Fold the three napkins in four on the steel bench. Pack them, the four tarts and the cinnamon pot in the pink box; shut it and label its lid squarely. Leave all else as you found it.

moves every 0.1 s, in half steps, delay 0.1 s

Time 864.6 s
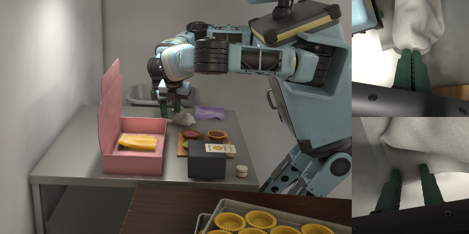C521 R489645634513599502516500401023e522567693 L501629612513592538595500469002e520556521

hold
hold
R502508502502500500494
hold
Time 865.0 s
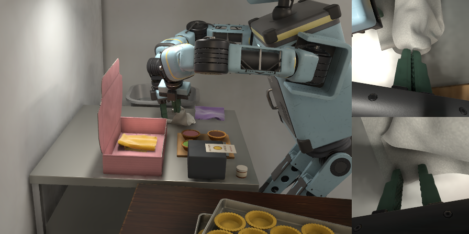C521 R489645634513599502516500401018e522566693 L501629612513592538595500469002e520556521

hold
hold
R502508500500500498496
hold
hold
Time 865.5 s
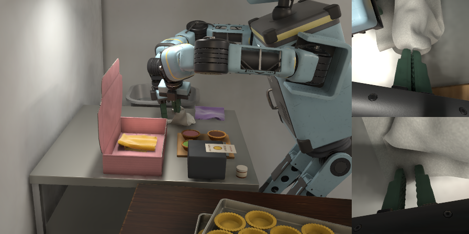C521 R489645634513599503516500401015e522566693 L501629612513592538595500469002e520556521

hold
R502508502500500500495
hold
hold
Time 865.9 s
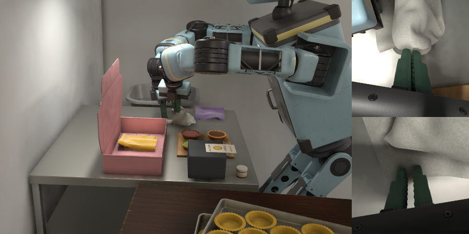C521 R489645634513599502516500401010e522566693 L501629612513592538595500469002e520556521

hold
R502506500500500498497
R502506500500500498505
hold
hold
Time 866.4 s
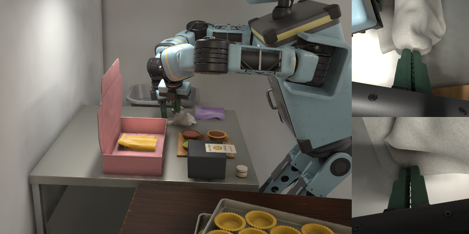C521 R489645634513599503516500401005e522566693 L501629612513592538595500469002e520556521

R500506500500500500495
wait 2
R502506500
hold
R502504500
R502500500
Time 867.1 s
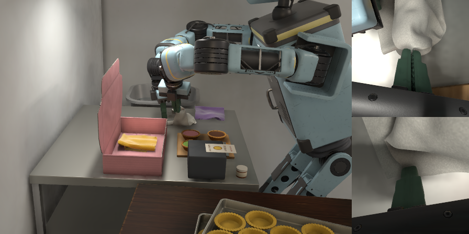C521 R489645634513599503516500401000e522566693 L501629612513592538595500469002e520556521

R503494503
R505484503
R507476504
R507472506
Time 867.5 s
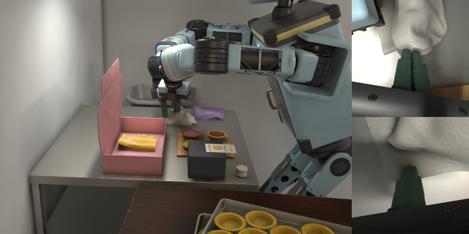C521 R489643634513599503516500401000e522565694 L501629612513591538595500469002e520556521

R507470508
R507474506
R507480504
R503486503
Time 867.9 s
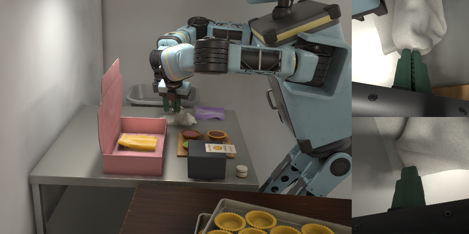C521 R491637635513599503516500401000e523562697 L501629612513591538595500469002e520556521

hold
R500498500
hold
hold
R499506496500500502510
